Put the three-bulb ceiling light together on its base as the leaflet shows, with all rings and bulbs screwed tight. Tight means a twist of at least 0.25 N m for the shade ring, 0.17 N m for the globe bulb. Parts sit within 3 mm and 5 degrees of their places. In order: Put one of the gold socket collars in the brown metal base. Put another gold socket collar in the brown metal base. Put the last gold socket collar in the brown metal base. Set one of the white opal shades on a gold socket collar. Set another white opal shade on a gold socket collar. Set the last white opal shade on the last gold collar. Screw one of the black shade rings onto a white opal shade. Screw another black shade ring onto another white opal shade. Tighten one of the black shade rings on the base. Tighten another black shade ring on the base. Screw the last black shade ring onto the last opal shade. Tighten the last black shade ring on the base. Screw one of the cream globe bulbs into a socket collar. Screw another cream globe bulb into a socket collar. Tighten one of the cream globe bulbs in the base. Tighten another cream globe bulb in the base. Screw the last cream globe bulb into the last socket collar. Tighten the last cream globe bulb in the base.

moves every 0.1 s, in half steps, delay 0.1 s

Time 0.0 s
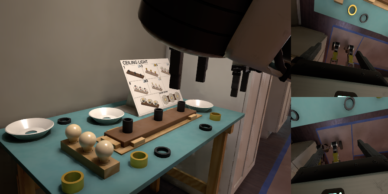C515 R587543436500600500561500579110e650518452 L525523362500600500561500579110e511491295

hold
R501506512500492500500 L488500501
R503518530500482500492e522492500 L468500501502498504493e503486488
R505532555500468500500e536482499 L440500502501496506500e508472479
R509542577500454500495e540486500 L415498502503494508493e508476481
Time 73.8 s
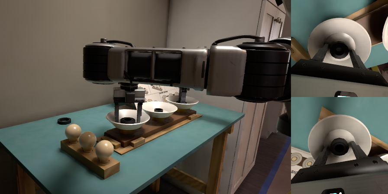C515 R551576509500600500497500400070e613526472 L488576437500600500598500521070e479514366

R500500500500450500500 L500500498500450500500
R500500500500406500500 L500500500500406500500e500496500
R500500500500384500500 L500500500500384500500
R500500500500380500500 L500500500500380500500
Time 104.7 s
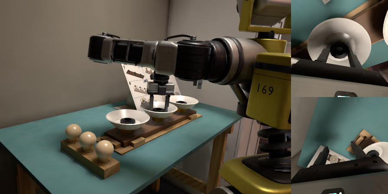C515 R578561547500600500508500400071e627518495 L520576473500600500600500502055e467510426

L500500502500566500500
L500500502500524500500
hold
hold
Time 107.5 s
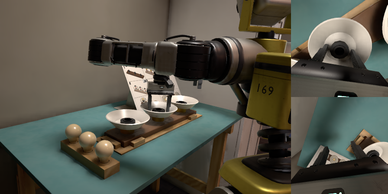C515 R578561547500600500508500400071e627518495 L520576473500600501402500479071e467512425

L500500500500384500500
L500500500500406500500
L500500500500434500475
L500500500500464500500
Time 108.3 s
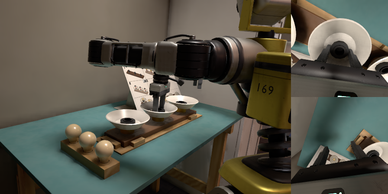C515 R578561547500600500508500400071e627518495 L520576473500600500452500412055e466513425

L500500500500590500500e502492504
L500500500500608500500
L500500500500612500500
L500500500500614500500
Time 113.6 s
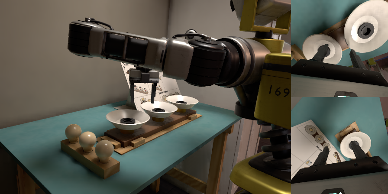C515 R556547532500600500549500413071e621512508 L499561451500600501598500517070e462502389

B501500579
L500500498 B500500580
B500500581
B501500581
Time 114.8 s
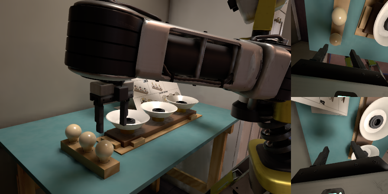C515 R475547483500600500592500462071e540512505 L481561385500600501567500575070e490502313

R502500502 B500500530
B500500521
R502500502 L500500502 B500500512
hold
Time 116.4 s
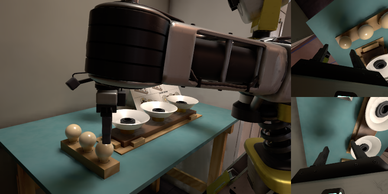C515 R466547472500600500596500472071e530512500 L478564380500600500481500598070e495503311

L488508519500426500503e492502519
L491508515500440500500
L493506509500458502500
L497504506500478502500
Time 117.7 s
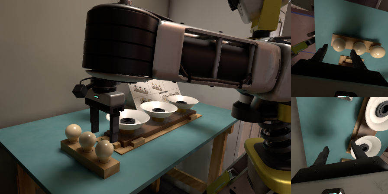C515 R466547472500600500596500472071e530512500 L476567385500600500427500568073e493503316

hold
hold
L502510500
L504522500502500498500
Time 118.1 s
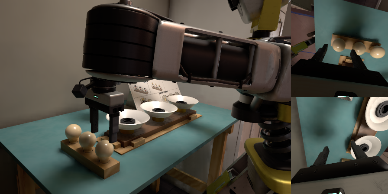C515 R466547472500600500596500472071e530512500 L475567385500600500427500568073e493503316

L504534500
L502540500500500500500
L500540502
L500536502
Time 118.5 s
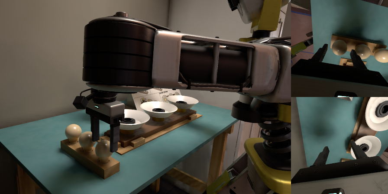C515 R466547472500600500596500472071e530512500 L476574385500600500427500568073e493506316

L500526500
L500516498
L500506500
hold
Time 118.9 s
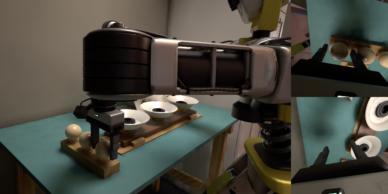C515 R466547472500600500596500472071e530512500 L476579385500600500427500568073e492509317

L500500500500500500471
hold
hold
hold
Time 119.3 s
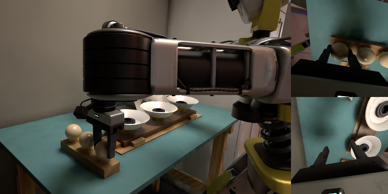C515 R466547472500600500596500472071e530512500 L476579385500600500427500568050e492509317

hold
L500500500500500500492
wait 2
R495504487500482500500e496488498 L500476500
R490508475500460500500e491484491 L500450500e502486498
R488512461500438500500e484492478 L500424498e505464494
R483516450500420500500 L503408494e509450489
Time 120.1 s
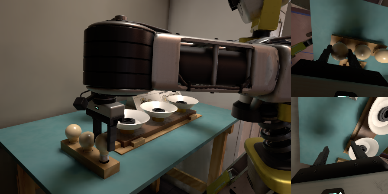C515 R465548468500600500600500491071e529510499 L476573385500600500427500568050e493507316

R481518444500412500500 L507394491e514444483
R481520444500410500500 L516396481
R479518444500410500500 L527404464
R479518444500410500500 L541418446
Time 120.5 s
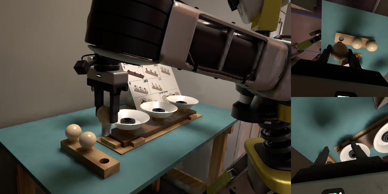C515 R461552456500600500584500554071e523511492 L478550382500600500427500568050e495497313

R481518444500410500500 L553444429
R481518444498410500500e478498460 L557466423
R481518444498410500500 L550486434
R481518444500410502500 L537496451
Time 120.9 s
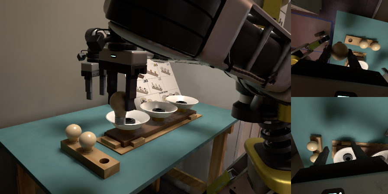C515 R457556444501600500531500595071e518512483 L490539367500600501427499568050e504493299

R479520444500410502500 L519502474
R481518444500410500500
R481518444500410500500
R479520444500408502500
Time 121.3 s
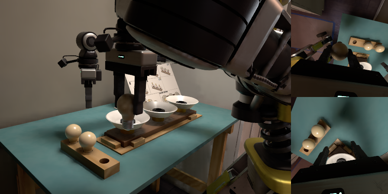C515 R453560432501600500465500594071e513513472 L493539362500600500427500568050e509494292

R479518444500408502500
R481518444500410500500e492494437 L500500500
R481518444500410500500
R481516448500414502500
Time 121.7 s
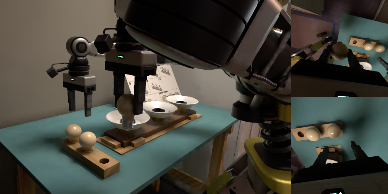C515 R448564419501600500414501551071e510513458 L493539362500600500427500568050e508494293

R484514456500430502500
R489510469500450500500
R494504483500472500500
hold
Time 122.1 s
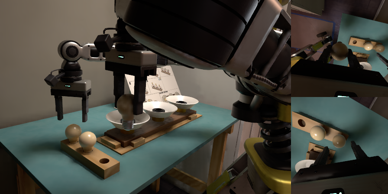C515 R446567411501600500400501506071e510513443 L493539362500600500427500568050e508494292

hold
R500500500
R500502500
R502512502
R504524502
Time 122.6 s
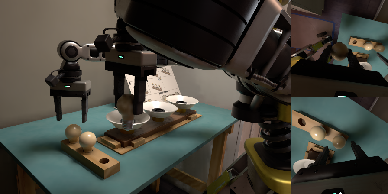C515 R445567411500600500400500505071e510513442 L493539362500600500427500568050e509494292

R504534502
R502540502
R500542502
R500536500
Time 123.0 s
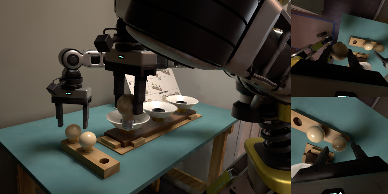C515 R446573411500600500400500505071e510517444 L493539362500600500427500568050e509494292

R500526500
R500516500500500502500
hold
hold
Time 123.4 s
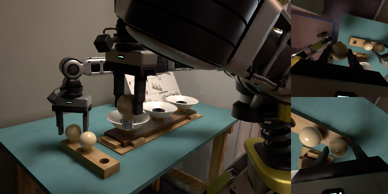C515 R446579411500600500400500505071e511520443 L493539362500600500427500568050e509494292

hold
R500500500500500500473
R500500500
hold
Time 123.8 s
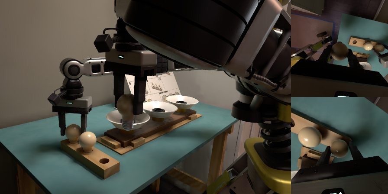C515 R446580411500600500400500505051e510520444 L493539362500600500427500568050e509494292

hold
hold
R500500500500500500492
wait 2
R500482500
R500460500
R500436500
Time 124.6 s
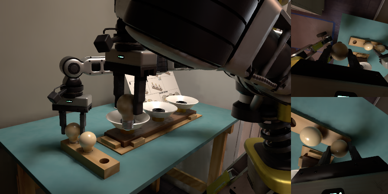C515 R446577411500600500400500505050e510520444 L493539362500600500427500568050e509494292

R500420500
R500410500
R502412500
R502428498e501454490
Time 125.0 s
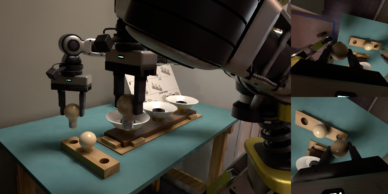C515 R446560411499600500400499505050e510512445 L493539362500600500427500568050e509494292

R500450498
R500476500
R500494500
hold
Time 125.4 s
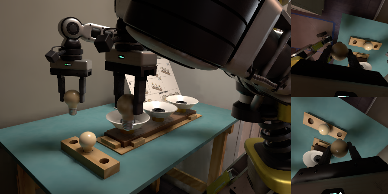C515 R446551411500600500400500505050e510505443 L493539362500600500427500568050e509494292

hold
B500500499
B497500492
B491500480
R502498502 B484500465
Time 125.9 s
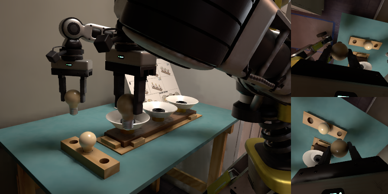C515 R447551413500600500400500507050e511505444 L493539363500600500428500569050e508494293

R502498504 B478501451
L502498502 B473502441
B470502434
R502498500 B468502429
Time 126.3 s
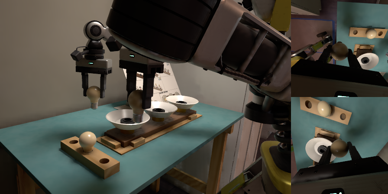C515 R462551432500600500402500522050e527505452 L500539375500600500439500579050e504494302

L500500502 B468502427
B469502429
B471502434
B474502442
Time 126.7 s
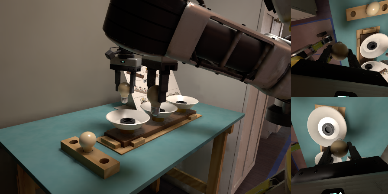C515 R487551454499600500409500542050e555505459 L512539391500600500458500591050e499494319

L500500498 B479501453
B485500466
R498502498 B492500480
L498500498
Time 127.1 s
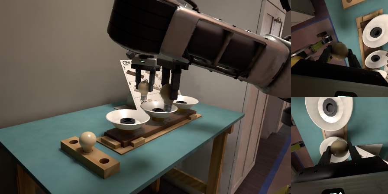C515 R504550464499600500416499554050e574505461 L520539398500600500470500595050e499494329

R496502498
R498500500
hold
hold
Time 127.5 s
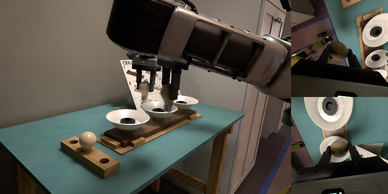C515 R503551464500600500416500554050e575505460 L520539398500600500470500596050e498494330

hold
R515502513500486500500 L495502506500482500500
R531502529500470500500 L489506513500460500500
R552506549500450500500 L484510523500438500500
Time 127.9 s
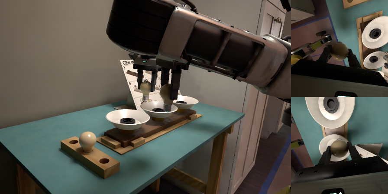C515 R506551466500600501412499548050e576505462 L519539399500600500461500592050e498494330

R567508560500436500500 L479512528500422500500
R574508567498428498500 L477512530500414502500e500488522
R574506569498426498500 L475512530500410502500
R574506569500426498500e571504561 L475510530502410502500
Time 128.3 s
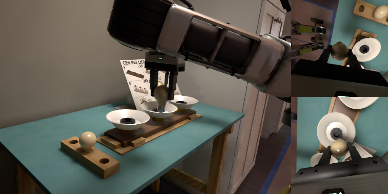C515 R520552479500600500400500501050e589508480 L515542405500600500417500555050e498493334

R576506569500426500500e577502557 L475512530500410500500
R576506569500426500500e574506549 L475512532500410500500
R574508569500426498500e573508541 L475512532500410502500
R572508569500426498500e567508532 L477514530500410502500
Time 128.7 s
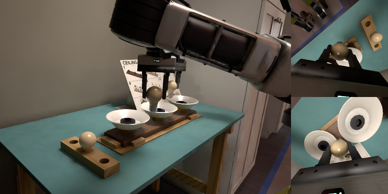C515 R536554495500600500414500448050e606510493 L509545411500600500400500491050e498492340

R570506565500430500500e570502529 L477512530502410500500
R557508552500444500500 L477514528502410500500
R539500536500462500500 L475510530500412502500
R520502518500480498500 L475512530500412500500
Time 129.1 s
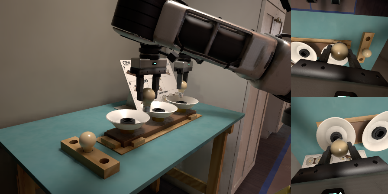C515 R550555507500600500446500416050e620511499 L504547418500600500428500430050e498491345

L477512530500410500500
R500500502 L477512530500410500500
R498498500500500500500 L475512530500410502500
L475512530500410502500e505496531
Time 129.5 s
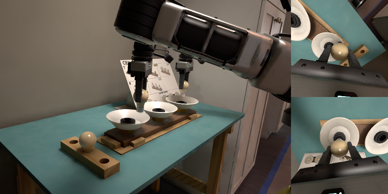C515 R551555509500600500451500413050e622511500 L499550424500600500487500401050e498491352

R500500500 L477512530500410500500e507494533
L477512530502410500500e507496533
L475512530500412502500
L475512530500412500500
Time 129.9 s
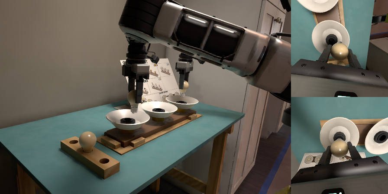C515 R551555509500600500451500413050e622511500 L493553431500600500552500415050e500490359

L477512530500414500500
L482510522500430502500
L488506517500450502500
L493502509502474500500
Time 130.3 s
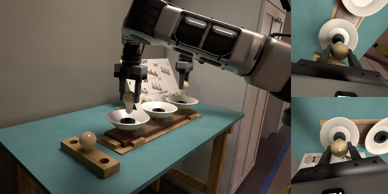C515 R551555509500600500451500413050e622511500 L489555436500600499590500456050e501491366

hold
hold
hold
R500518500 L500518500
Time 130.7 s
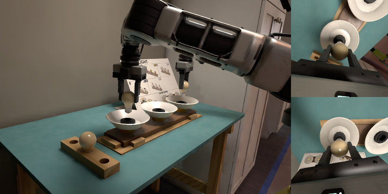C515 R551555509500600500451500413050e622511500 L488555437500600500593500463050e502491367

R498536502 L500536500
R498538502 L500538498498500500500
R500528500500500502500 L500528500
R502524498 L502524500
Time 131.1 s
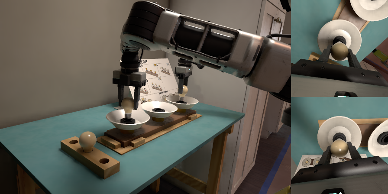C515 R551562509500600500451500413050e622514500 L488562437500600500593500463050e501494368

R500524500500504500500 L500522500500504502500
R498516500500522500500 L500514500500522500500
R500506500500548500500 L500506500500548500500
R500504500500580500500e504500500 L500506500500580500500
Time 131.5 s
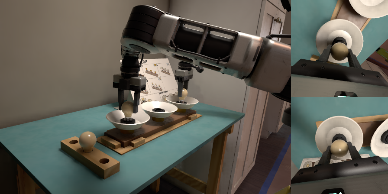C515 R551565509500600500445500416050e622516500 L488565437500600499590500457050e501496368

R500504500498604500500 L500506500500604498500
R500504500498614500500 L500506500500614498500
R500504500498616500500e500502500 L500506500500616498500
R500504500498616500500 L500506500500618500500
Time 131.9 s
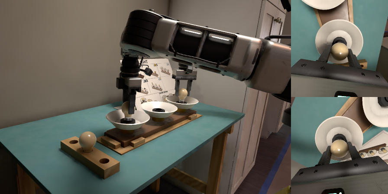C515 R551565509499600500402499482050e623516500 L488565437500600500531500405050e500498367

R500504500500616500500 L500506500500618500500
R500504500500616500500 L500506500498616500500
R500504500500616500500e502502500 L500506500498616498500e500506500
R500504500500618500500 L500506500498618498500
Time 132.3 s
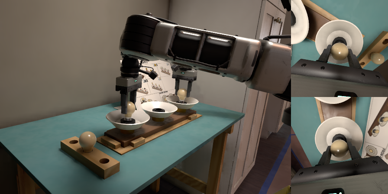C515 R551565509500600500416499554050e623517500 L488565437499600500457500409050e499500367

R500504500500618500500 L500506500500618500500
R500504500500616500500 L500506500500616500500
R500504500500616500500e500500500 L500506500500616500500
R500504500500616500500 L500506500500618500500
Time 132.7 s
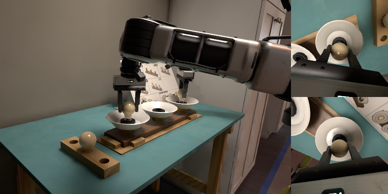C515 R551566509500600501498499600050e622518500 L488565437500600500401500484050e499501367

R500504500500616502500 L500506500498618500500
R500504500500616500500 L500506500498618500500
R500504500498616500500 L500506500500618500500
R500504500498616500500e502502500 L500506500500616498500e500500502
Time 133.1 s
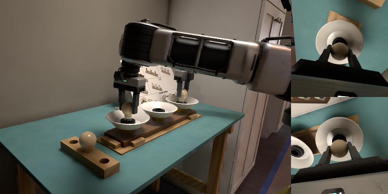C515 R551566509500600501575499567050e622519500 L488565437500600500424500565050e499503367

R500504500500616500500 L500506500498616498500
R500504500500618500500 L500506500498618500500
R500504500500618502500 L500506500498618500500
R500504500500616502500e502504500 L500506500498616498500
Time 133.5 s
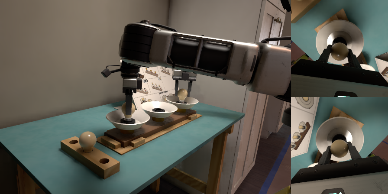C515 R551566509501600500599500486050e622520499 L488566437500600500501500600050e499504366

R500504500500616502500 L500506500498616498500
R500504500500616502500 L500506500498618500500
R500504500500608500500 L500506500500610500500
R500504500500568500500 L500506500500570500500
